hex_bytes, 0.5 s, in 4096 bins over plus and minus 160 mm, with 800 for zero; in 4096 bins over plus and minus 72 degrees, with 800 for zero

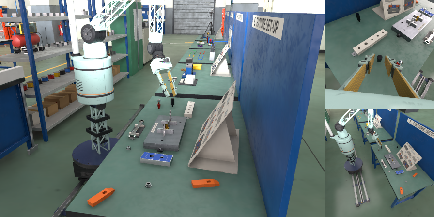R 49 500 1639, 30 78 -55, -88 0 -48, 42. Base. Camera 586, 0 35 94, 100 0 0

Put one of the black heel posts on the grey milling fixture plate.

79B80599E800800800C2B800800800
